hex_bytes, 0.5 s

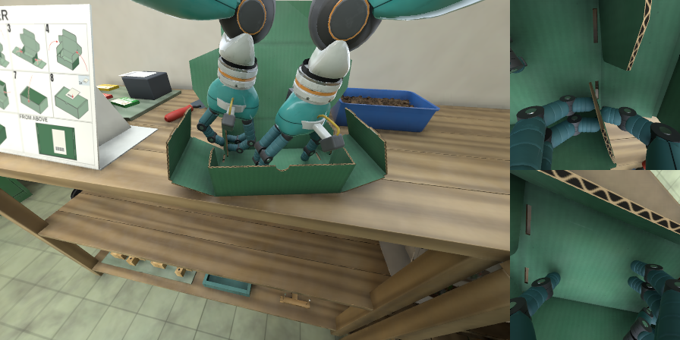R 62 219 288, -13 97 20, -90 -3 -44, 90, tips 0 -54 145, 12 54 146, -12 52 147. L -62 211 334, -22 96 19, -97 -23 5, 1, tips 0 14 130, 12 -8 130, -12 0 126. Base. Head 4 40. Camera 240, 0 65 76, 100 0 0

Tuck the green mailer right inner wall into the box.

7EA8027B58008008005408008318048008177F48007E58008038057FE80A7EE7F6FED800800800800800800800800800800800800800800
